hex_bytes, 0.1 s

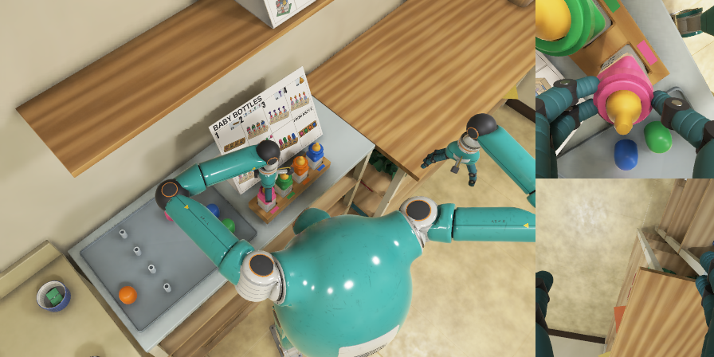R 574 1172 692, 0 100 1, -88 0 48, 126, tips 0 -75 146, 12 74 147, -12 74 147. L 19 1323 703, 0 100 -1, 7 -1 -100, 44, tips 0 31 145, 12 -29 146, -12 -30 146. Base. Camera 1453, 1 87 49, 100 -2 0

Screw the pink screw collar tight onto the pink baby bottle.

8008008008008008000008008008008008008008008008008008008008158108B8C52800800800800800800800800800800800800
